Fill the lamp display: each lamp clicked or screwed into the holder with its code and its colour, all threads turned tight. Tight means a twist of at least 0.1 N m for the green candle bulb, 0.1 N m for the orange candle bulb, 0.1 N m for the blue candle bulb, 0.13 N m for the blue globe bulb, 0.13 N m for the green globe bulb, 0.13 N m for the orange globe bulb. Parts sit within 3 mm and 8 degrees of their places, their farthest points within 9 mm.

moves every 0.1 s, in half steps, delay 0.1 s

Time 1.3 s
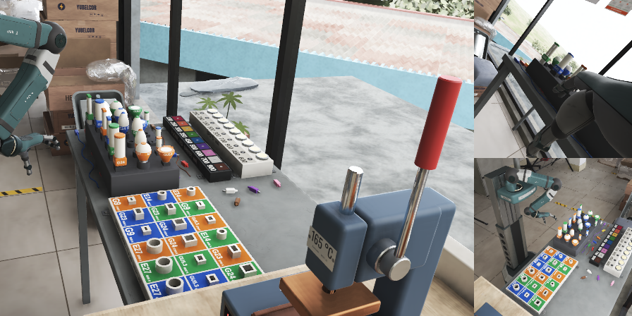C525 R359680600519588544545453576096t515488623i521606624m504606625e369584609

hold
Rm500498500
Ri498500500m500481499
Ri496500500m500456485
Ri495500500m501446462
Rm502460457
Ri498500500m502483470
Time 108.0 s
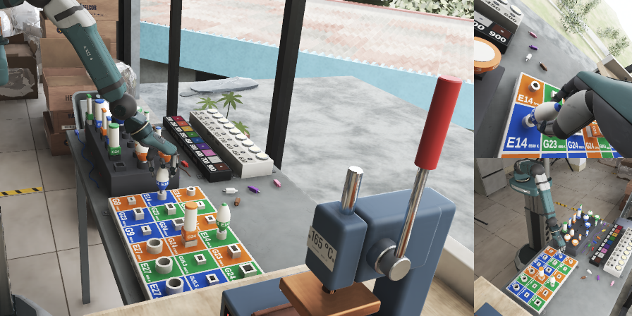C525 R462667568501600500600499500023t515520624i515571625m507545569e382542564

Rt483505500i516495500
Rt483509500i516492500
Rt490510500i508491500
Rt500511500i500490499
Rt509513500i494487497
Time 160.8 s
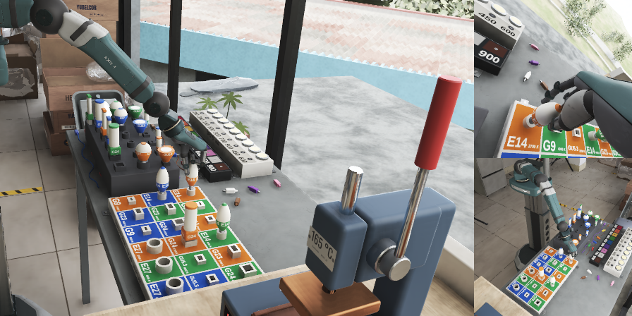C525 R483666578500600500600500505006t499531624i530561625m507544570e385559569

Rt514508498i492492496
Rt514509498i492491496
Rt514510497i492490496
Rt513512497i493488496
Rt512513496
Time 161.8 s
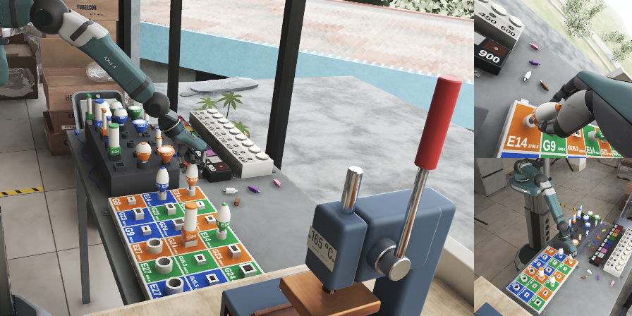C525 R483667578500600500600500505022t514521625i515571625m507544570e385559569

Rt485505500i515495500
Rt484509499i515491499
Rt490509499i509491499
Rt500510500i500490499
Rt508512500i494488498
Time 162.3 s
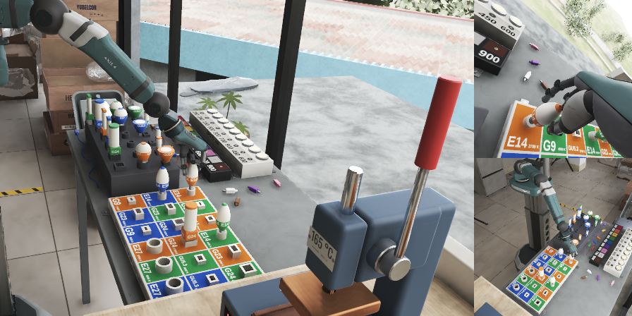C525 R483667578500600500600500505010t496529624i533563625m507544569e385559569

Rt510513499i492488497
Rt511508500i493491497
Rt512507500
Rt512507499i493492496
Rt513508498i492492496
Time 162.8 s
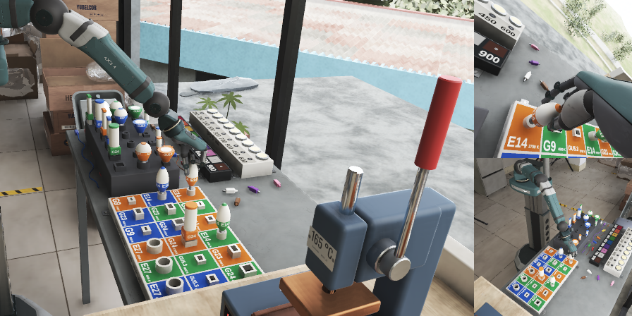C525 R483667578500600500600500505007t499530625i530561625m507544569e385559569

Rt514509497i492491496
Rt514510497i493490496
Rt513512497i493489496
Rt512513496
Ri497488496
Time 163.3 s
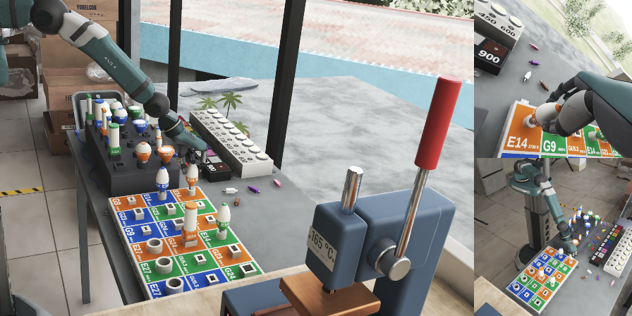C525 R483667578500600500600500505016t508525624i520567625m507544569e385559569

Rt504499500i498501500
Rt501496500i499504500
Ri501504500
Rt494499500i506502500
Rt487503500i513497500
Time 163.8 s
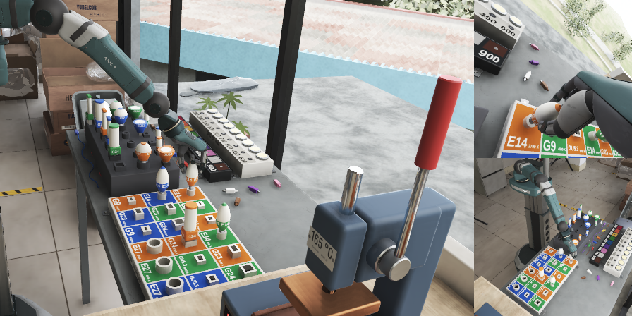C525 R483667578500600500600500505022t513521624i516572625m507544570e385559569

Rt483507500i516493500
Rt487509500i512491500
Rt496510499i504491499
Rt506512499i496489498
Rt510513499i492487497
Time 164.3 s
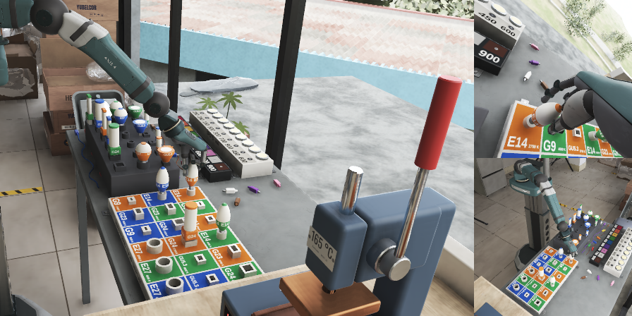C525 R483667578500600500600500505007t496531624i533561625m507544570e385559569

Rt512507500i494491497
Ri494491497
Rt512507500i493492497
Rt513508499i493492497
R497502499t514508498i493492496
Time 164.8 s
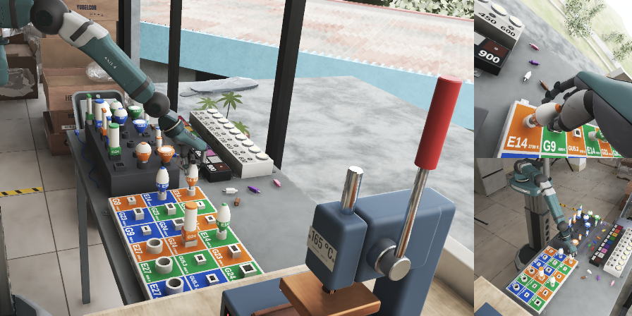C525 R483667578500600500600500505008t500530625i528562625m507544570e385559569

Rt514509497i492491496
Rt514510497i492490496
Rt513512497i493489496
Rt511513496
Rt505500500i497500500
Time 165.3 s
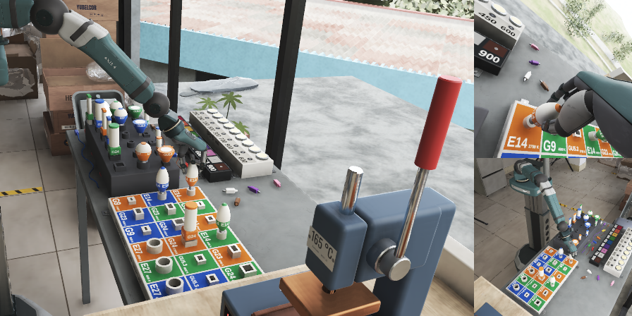C525 R483667578500600500600500505016t511525625i517568625m507544569e385559569

Rt502497500i499503500
Rt501496500i500504500
Rt497497500i504502500
R500502500t490501500i511499500
Rt484506500i515494500
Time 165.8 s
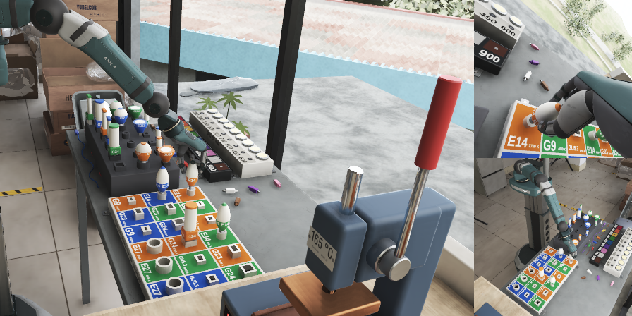C525 R483667578500600500600500505023t512521625i518572625m507544570e385559569

Rt484509500i514492500
Rt492509499i507491499
Rt502511499i499490498
Rt509513499i493488497
Rt510512499i492488497
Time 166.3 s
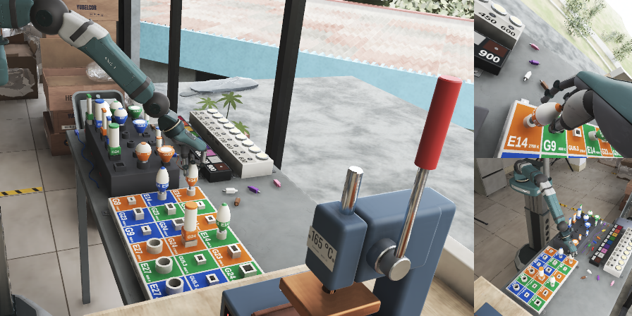C525 R483667578500600500600500505005t497533624i532560624m507544569e385559569

Rt511507500i494491497
Rt512506500i494491497
Rt513506499i494492496
Rt514507498i493492496
Rt514509497i492492496
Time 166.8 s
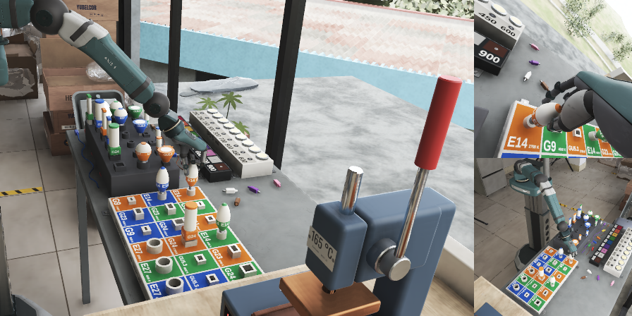C525 R483667578500600500600500505009t501530624i528562625m507544569e385559569

Rt514510497i492491496
Rt513511497i493489496
Rt512512497i495488497
hold
Rt504498500i498502500
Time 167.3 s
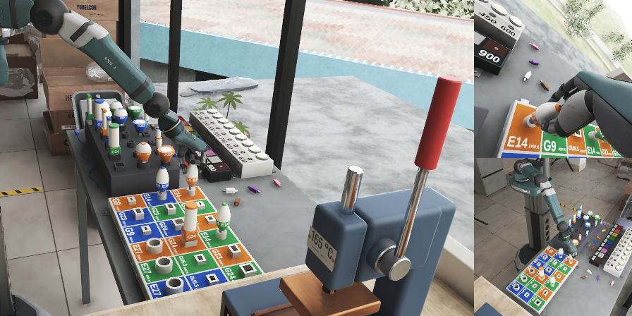C525 R483667578500600500600500505016t512525624i516568625m507544569e385559569

Rt501495500i499504500
Rt499496500i501504500
Rt493499500i508501500
Rt486504500i514496500
Rt484508500i516492500
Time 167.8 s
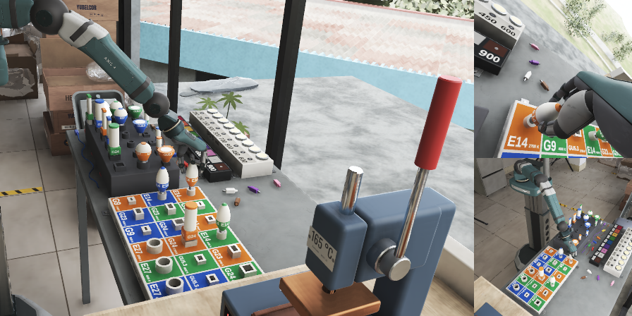C525 R483667578500600500600500505022t509521624i521571625m507544570e385559569

Rt488509500i510491500
Rt498510500i502491499
Rt507513499i495489497
Rt511513499i493488497
Rt511507499i493491497
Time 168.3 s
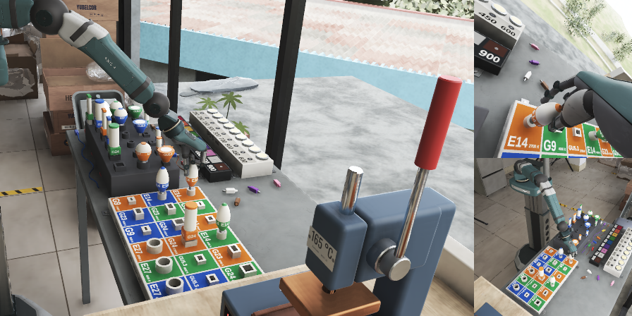C525 R483667578500600500600500505005t497532625i532560625m507544569e385559569

Rt511507500
Rt512507499i493492496
Rt512508498i493492496
Rt513509497i492492496
Rt514510497i493491496
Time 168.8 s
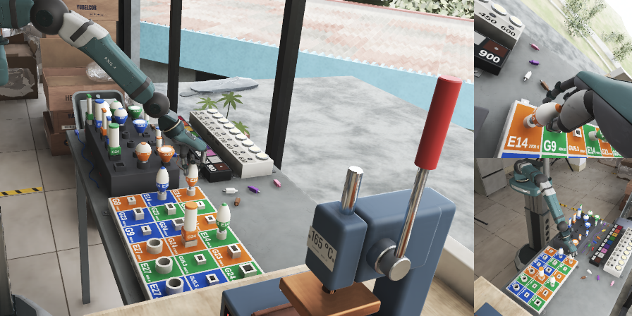C525 R483667578500600500600500505011t502529624i526564625m507544569e385560569

Rt513511497i493489496
Rt512512497i495488497
Ri496488497
Rt504499500i497501500
Rt502496500i499504500
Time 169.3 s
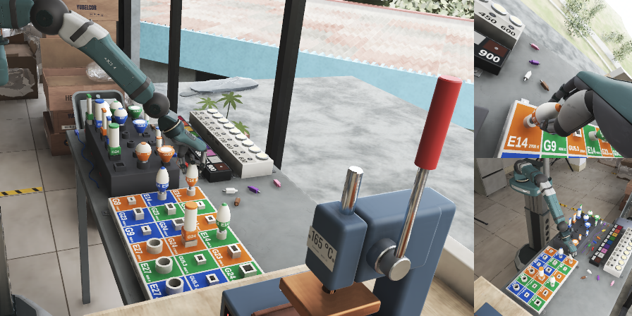C525 R483667578500600500600500505016t513525625i516568625m507544569e385560569

Rt500496500
R500502500t495497500i505502500
Rt488501500i512498500
Rt484506500i516494500
Rt485509499i513492499
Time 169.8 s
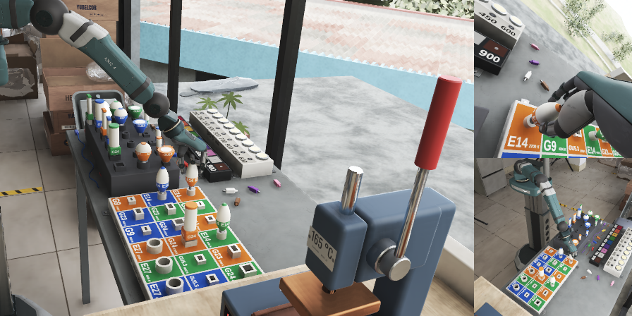C525 R483667578500600500600500505021t506521625i524570625m507544569e385560569

Rt494510499i505491499
Rt504512499i498489498
Rt510513499i493487497
Rt511508500
Rt511507500i493492497
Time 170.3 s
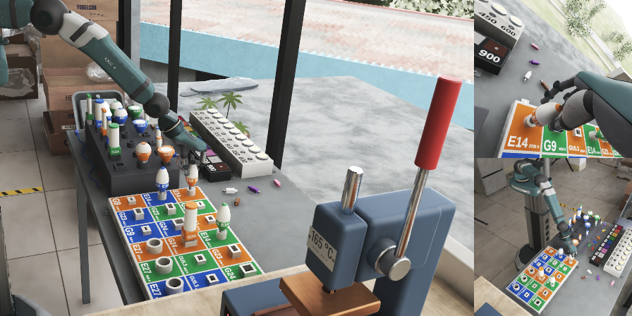C525 R483667578500600500600500505004t498533624i531559624m507544569e385560569

Rt512507500
Rt512507499i492492497
Rt513508498i492492496
Rt514509497i492491496
Rt513511497i493490496
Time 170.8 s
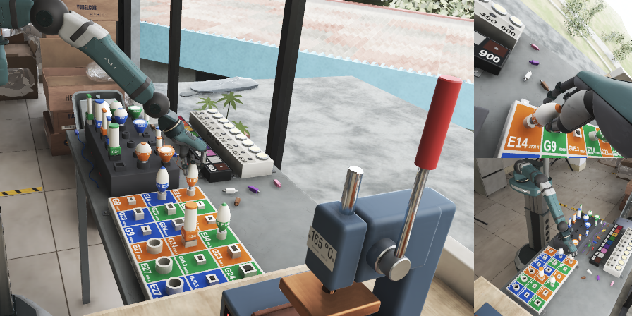C525 R483667578500600500600500505012t504527625i525565625m507544569e385560569

Rt512512497i494489497
Rt511513497i496488497
Rt505500500i497501500
Rt502497499i499503499
Rt501496499i500504499
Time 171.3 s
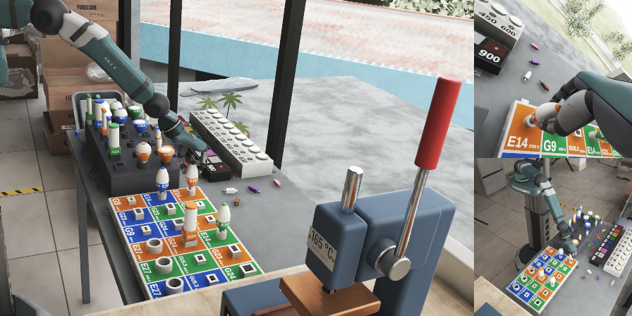C525 R483667578500600500600500505018t514524625i515569625m507544569e385560569

Rt498497500i503503500
Rt491500500i509500500
Rt484505500i514495500
Rt484509500i515492500
Rt491509500i509492500
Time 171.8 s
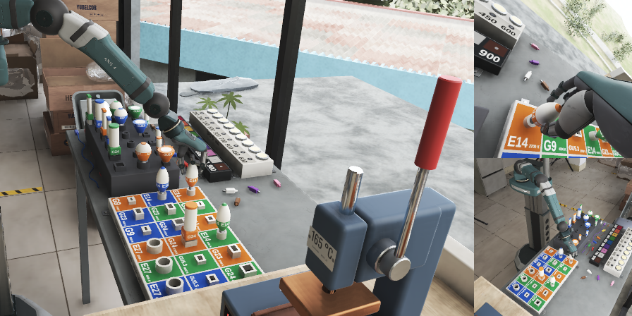C525 R483667578500600500600500505018t502523624i528569625m507544569e385560569

Rt500510499i500490499
Rt508512499i494488497
Rt510512499i492488497
Rt512508500i494491497
Rt512507500i494492497
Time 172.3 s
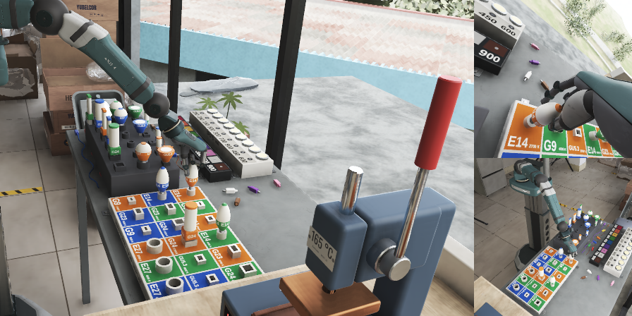C525 R483667578500600500600500505005t498532624i531560625m507544569e385560569

Rt512507499i493492497
Rt513508498i492492496
Rt513509497i492491496
Rt514510497i493491496
Rt513511497i493489497
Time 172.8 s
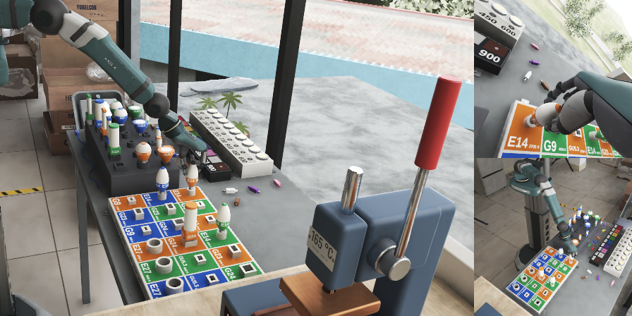C525 R483667578500600500600500505013t505527624i524565625m507544569e385560569

Rt511513497i494488497
Rt509514497
Rt503498500i498502500
Rt501495499i500504499
Rt499496499i501504499
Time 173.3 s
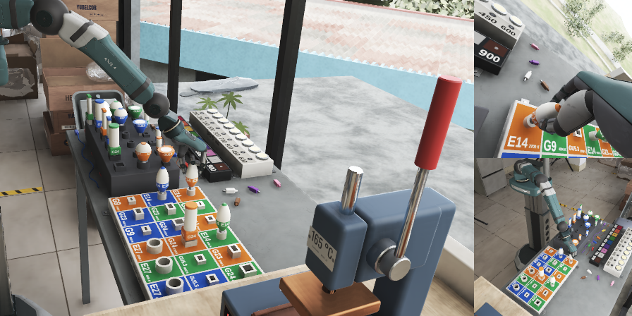C525 R483667578500600500600500505018t514523625i515569625m507544570e385560569

Rt494498500i507502500
Rt487503500i513498500
R499502498t483507500i516493500
Rt487509500i511491500
Rt496510500i504491500
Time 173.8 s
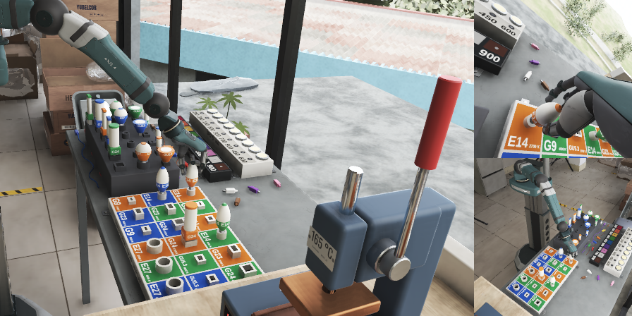C525 R483667578500600500600500505016t499525624i531567625m507544569e385560569

Rt505512499i496489498
Rt510513499i492487497
Rt511507500i493490497
Rt511506500i494491497
Rt511506499i493491496
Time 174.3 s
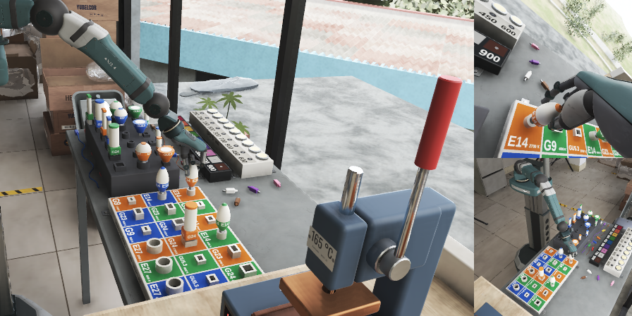C525 R483667578500600500600500505006t499532624i530561625m507544569e385560569

Rt512507498i493491496
Rt513508498i492491496
Rt513509497i492490496
Rt513510497i493489496
Rt512512497i495488496
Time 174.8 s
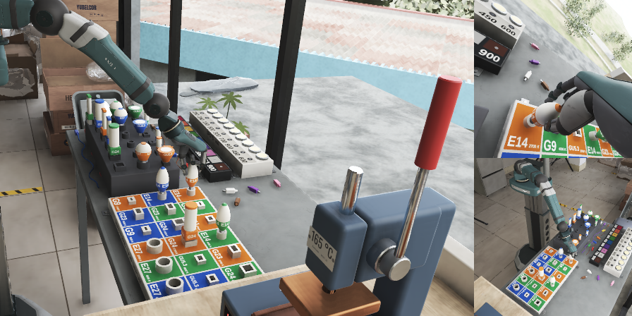C525 R483667578500600500600500505014t507526624i522567625m507544570e385560569

Ri496487496
R498500501t504499500i497501500
Rt502496500i499503500
Rt500495500i500504500
Rt497497500i504502500
